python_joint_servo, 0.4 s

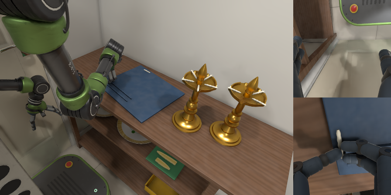R joints -27 8 93 32 -76 127, 483 45 831, 0 0 -100, -19 -98 0, 0, tips 0 -9 129, 12 7 131, -12 7 131. L joints -10 -35 100 0 -95 0, 159 207 654, 17 -3 -98, -97 17 -17, 126, tips 0 75 145, 12 -74 147, -12 -74 147. Torso joints 652. Base. Camera -74 -597 1466, 62 42 -67, 61 -79 7
right.servo_j([-0.465, 0.144, 1.615, 0.552, -1.321, 2.213])
right.gripper.move(0.000)
right.move_thumb(0.000, -0.009, 0.129)
right.move_index(0.012, 0.007, 0.131)
right.move_middle(-0.012, 0.007, 0.131)
left.servo_j([-0.178, -0.611, 1.748, 0.003, -1.661, 0.001])
left.gripper.move(0.126)
left.move_thumb(0.000, 0.075, 0.145)
left.move_index(0.012, -0.074, 0.147)
left.move_middle(-0.012, -0.074, 0.147)
torso.move(0.652)
base.move(0.000, 0.000, 0.000)

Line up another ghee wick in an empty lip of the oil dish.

right.servo_j([-0.467, 0.158, 1.654, 0.535, -1.400, 2.210])
right.move_thumb(0.000, -0.007, 0.128)
right.move_index(0.012, 0.004, 0.129)
right.move_middle(-0.012, 0.004, 0.129)
